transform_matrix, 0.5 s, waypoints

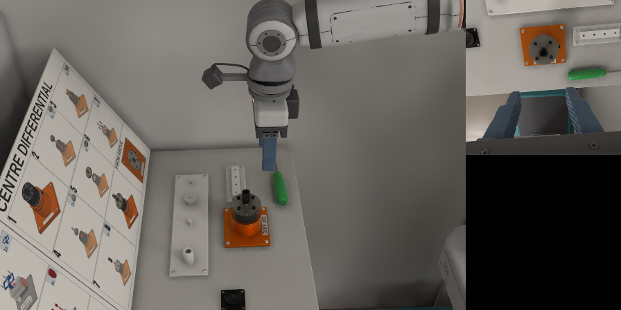R 547 -32 190, 1 0 -100, 3 -100 0, 50. Base. Camera 595 675 794, 1 -76 -65, -100 0 -2
matrix: 0.999 0.033 0.009 0.547 0.033 -0.999 -0.001 -0.032 0.009 0.001 -1.000 0.190; gripper: 0.050
base: 0.000 0.000 0.000

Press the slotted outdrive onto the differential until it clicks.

matrix: 0.999 0.033 0.006 0.541 0.033 -0.999 0.000 -0.031 0.006 0.001 -1.000 0.199
